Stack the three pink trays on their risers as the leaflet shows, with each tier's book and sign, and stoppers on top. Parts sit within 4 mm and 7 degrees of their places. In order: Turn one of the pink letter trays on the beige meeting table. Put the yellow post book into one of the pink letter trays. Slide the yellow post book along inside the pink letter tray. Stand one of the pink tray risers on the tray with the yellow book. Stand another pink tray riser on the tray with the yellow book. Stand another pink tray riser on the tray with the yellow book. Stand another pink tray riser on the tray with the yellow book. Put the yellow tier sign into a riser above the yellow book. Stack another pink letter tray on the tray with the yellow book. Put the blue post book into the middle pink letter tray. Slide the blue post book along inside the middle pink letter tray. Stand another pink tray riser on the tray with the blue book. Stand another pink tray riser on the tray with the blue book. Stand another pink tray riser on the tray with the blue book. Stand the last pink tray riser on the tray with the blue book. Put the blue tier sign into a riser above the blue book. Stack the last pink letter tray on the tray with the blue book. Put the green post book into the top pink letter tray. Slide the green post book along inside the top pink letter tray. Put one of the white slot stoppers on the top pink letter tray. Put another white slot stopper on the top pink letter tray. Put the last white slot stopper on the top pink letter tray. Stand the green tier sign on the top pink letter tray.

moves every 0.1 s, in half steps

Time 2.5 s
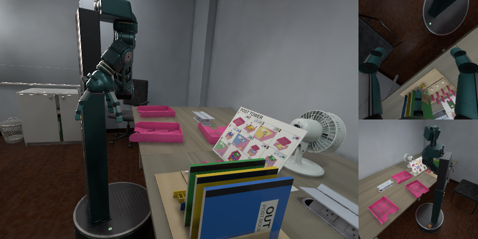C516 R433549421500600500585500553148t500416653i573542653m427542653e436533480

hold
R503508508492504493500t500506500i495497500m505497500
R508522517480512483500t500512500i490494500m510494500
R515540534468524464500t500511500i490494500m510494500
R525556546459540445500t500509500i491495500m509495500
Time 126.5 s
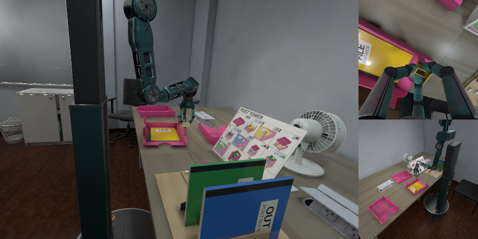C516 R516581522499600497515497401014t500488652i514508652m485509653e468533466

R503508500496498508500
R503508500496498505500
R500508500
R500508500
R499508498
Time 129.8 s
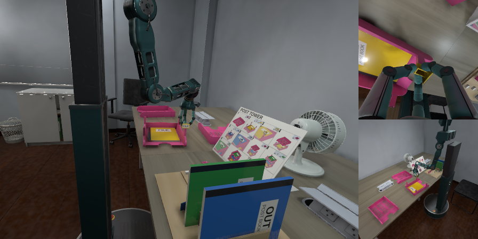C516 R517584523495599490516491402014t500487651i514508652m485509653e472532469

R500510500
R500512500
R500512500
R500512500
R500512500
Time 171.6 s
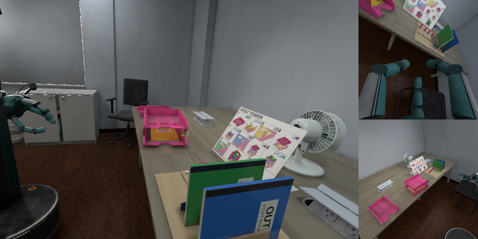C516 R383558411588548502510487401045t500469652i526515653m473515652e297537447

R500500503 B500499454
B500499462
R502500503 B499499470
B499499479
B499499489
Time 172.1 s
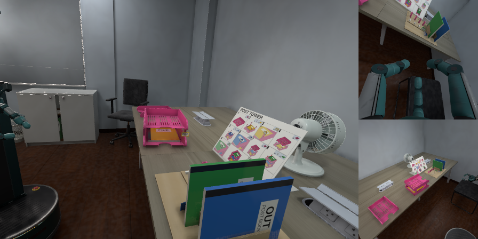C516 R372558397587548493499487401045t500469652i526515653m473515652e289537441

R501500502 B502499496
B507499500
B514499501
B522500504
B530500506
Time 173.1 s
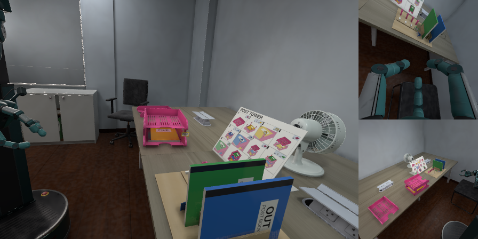C516 R399558381587548492498487401045t500469652i526515653m473515652e314537427

B567501505
B569501503
B572501503
B575501503
B577501502
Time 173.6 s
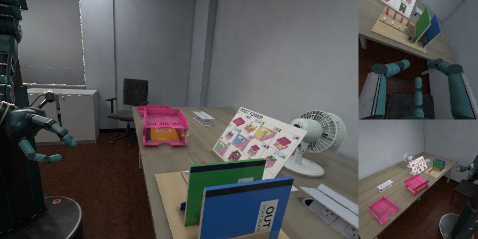C516 R432558365587548492498487401045t500469652i526515653m473515652e346537411

B577501501
B577501500
B575501500
B573501500
B570501499
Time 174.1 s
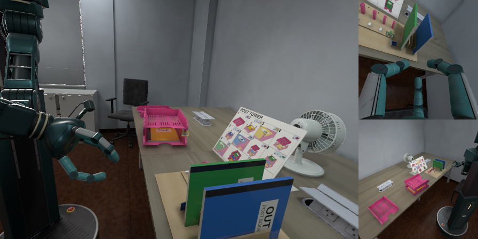C516 R467558348587548493499487401045t500469652i526515653m473515652e381537394

B566501498
B562501498
B556501498
B550501498
B544501497
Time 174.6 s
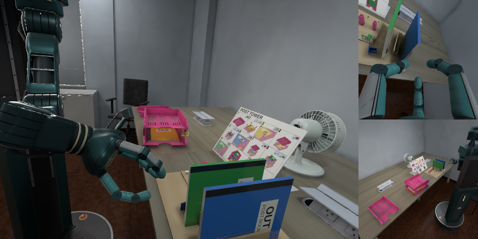C516 R494558335587548493499487401045t500469652i526515653m473515652e408537380

B538501497
B530501498
B522501498
B514501498
B507501499
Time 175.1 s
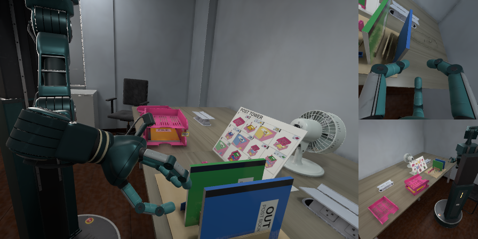C516 R504558329587548492498487401045t500469652i526515653m473515652e421537373

hold
hold
hold
hold
hold
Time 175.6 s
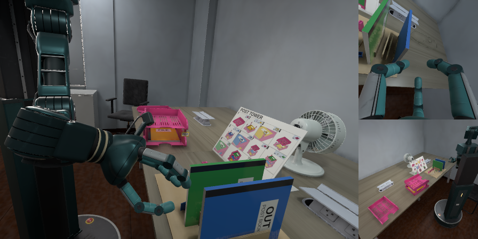C516 R504558329587548492498487401045t500469652i526515653m473515652e421537373

hold
hold
hold
R506508511500498500500 B500500500
R514520522500494500500
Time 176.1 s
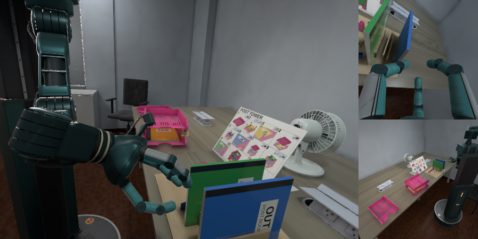C516 R505559331588548493500487401045t500469652i526515653m473515652e421537373

R522530533500492500500
R525532536500492500500
R521526529500494500500
R519516516
R512508506
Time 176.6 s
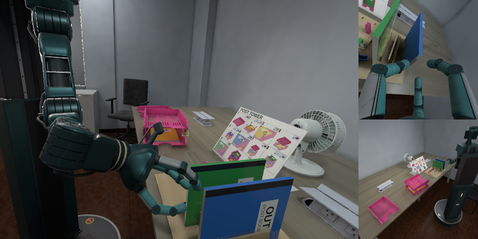C516 R510565337588548497504487401045t500469652i526515653m473515652e424538376

hold
hold
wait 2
Rt500513500i511507500m488507500
hold
Ri510506500
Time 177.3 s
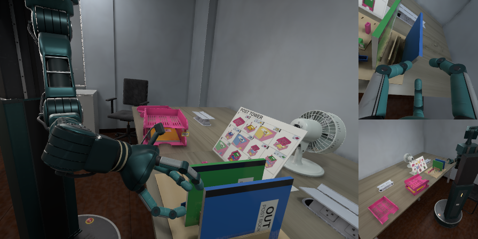C516 R510565337588548497504487401050t500479653i534520653m466520652e424538376

hold
hold
hold
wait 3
R515508504
R530518507
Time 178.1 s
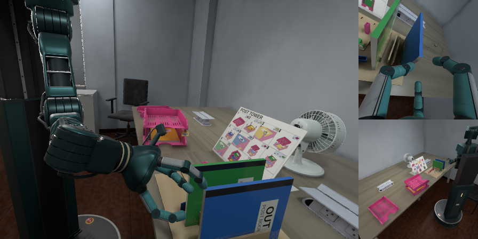C516 R512566338588548497504487401054t500482652i538522653m462522652e425538376

R540524510
R541526512
R541524512
R540524513
R536520511
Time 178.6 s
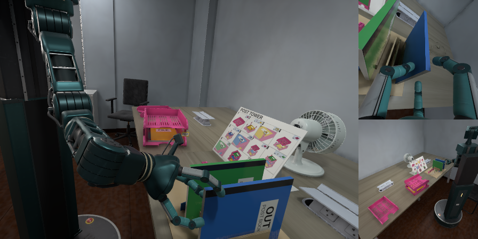C516 R523573341588548498505487401054t500482652i538522653m462522652e431534375

R527516510
R516508505
hold
R500500500
hold
Rt500511499i490494499m510494500
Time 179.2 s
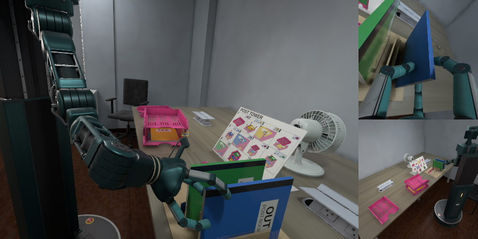C516 R525574341588548497504487401054t500482652i538522653m462522652e434531375

Rt500521491i489494501m510494501
Rt500522489i489494500m510494501
Rt500523486i490494500m510494500
Rt500522486i488493499m511494500
Rt500522485m512493499
Rm512493498
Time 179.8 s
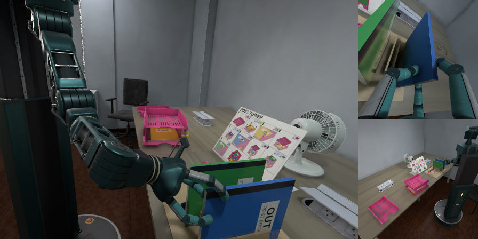C516 R525574342588548497504487401033t500495649i531518655m471517655e434531375

hold
Rm510494497
Rt500521485
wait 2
R499492498
R499482498
R500474500
R500468500500498497500
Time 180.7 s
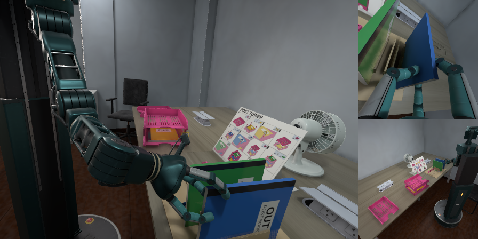C516 R525572341587548497504487401032t500495649i531518656m471517655e434532376

R498454501500498493500
R499442498501500492500
R500434500503500490500
R500430500502500489500
R498420501502500489500
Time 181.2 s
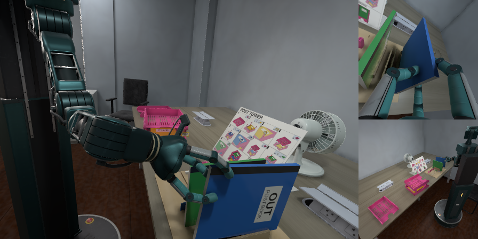C516 R526558341590544498504488401032t500496649i531518656m471517655e433533376

R498414501501500492500
R500404500501500492500
R500402500501500492500
R498404501503500490500
R498408501
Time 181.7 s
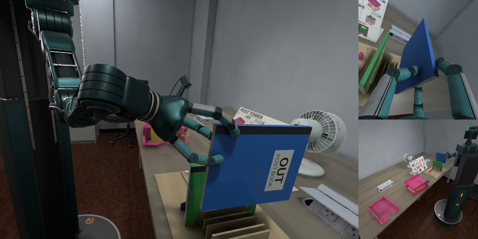C516 R526535341592539498503489401032t500496649i531518656m471517655e434530374

R498420501502498493500
R499434498
R497452500501500494500
R498466501
R498482501
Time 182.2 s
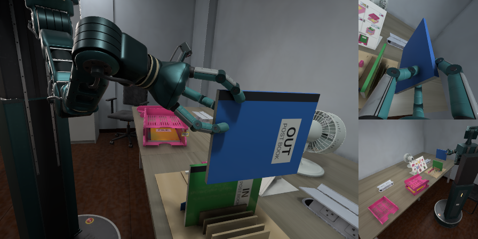C516 R525520341593537499503489401032t500496649i531518656m471517655e435526371

hold
hold
R500498500502500496500
hold
hold
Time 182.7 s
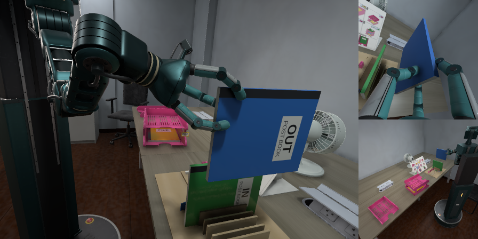C516 R526519341593537499503490401032t500496649i531518656m471517655e436525370

hold
hold
hold
R498498501499500496500
hold
R498496501500500497500
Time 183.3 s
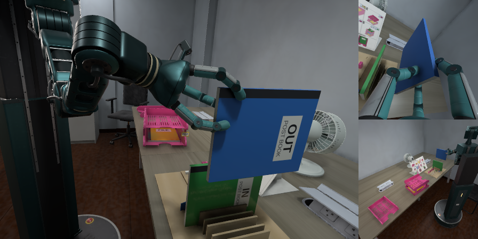C516 R526519341593536499503490401032t500496649i531518656m471517655e435526371

hold
hold
R496500518495496494500
R493502538489490488500
R488504564481484482500
